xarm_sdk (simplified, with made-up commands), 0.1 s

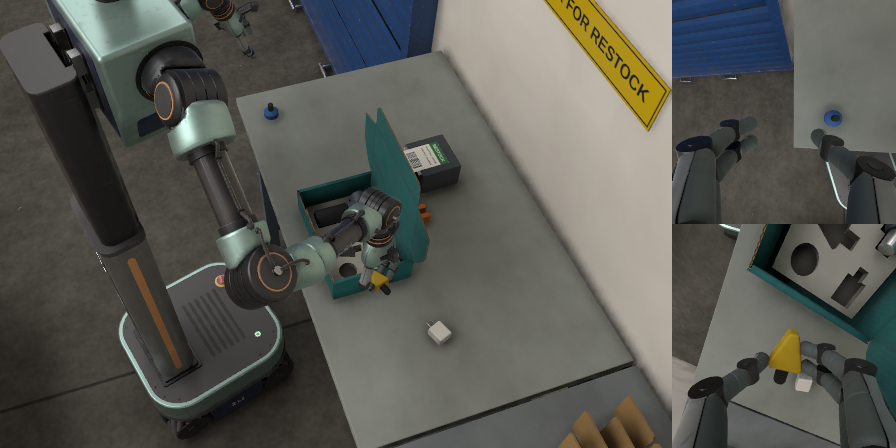R 316 -479 138, -2 -11 -99, 95 30 -5, 32, tips 0 -25 145, 12 24 146, -12 25 147. L 441 297 199, 40 7 -91, -30 -93 -20, 58, tips 0 38 145, 12 -37 147, -12 -37 147. Base. Camera -201 -1075 1475, 32 47 -82, 83 -56 0
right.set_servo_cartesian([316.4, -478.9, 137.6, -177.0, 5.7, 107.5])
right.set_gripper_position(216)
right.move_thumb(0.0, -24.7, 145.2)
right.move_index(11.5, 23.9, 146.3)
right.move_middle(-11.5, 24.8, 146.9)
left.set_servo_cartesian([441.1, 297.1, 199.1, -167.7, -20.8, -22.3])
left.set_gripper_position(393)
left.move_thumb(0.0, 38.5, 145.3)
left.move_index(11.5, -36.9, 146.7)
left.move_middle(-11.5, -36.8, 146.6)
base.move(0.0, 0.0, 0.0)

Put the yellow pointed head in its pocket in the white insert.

right.set_servo_cartesian([326.3, -434.1, 144.0, -175.6, 4.0, 126.8])
right.set_gripper_position(112)
right.move_thumb(0.0, -10.2, 140.2)
right.move_index(11.5, 12.9, 143.3)
right.move_middle(-11.5, 12.4, 142.8)
left.set_servo_cartesian([441.3, 297.4, 198.7, -167.7, -20.8, -22.3])
left.set_gripper_position(396)
left.move_thumb(0.0, 38.5, 145.2)
left.move_index(11.5, -37.1, 146.7)
left.move_middle(-11.5, -37.3, 146.7)
base.move(0.0, 0.1, 0.0)
